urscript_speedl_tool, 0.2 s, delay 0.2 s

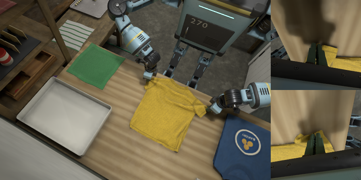R 124 963 582, 1 100 0, 34 -1 94, 3. L 477 958 384, -12 99 11, -67 0 -74, 4. Base. Camera 991, 4 89 46, 100 -4 0

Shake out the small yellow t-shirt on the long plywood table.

speedl(in_tool([-0.002, 0.004, 0.001, 0.00, 0.00, 0.00]), a=5) # right
rq_move(250) # right
speedl(in_tool([-0.003, -0.020, 0.007, 0.00, 0.00, 0.00]), a=5) # left
rq_move(252) # left
set_base([0.000, 0.000, 0.00])
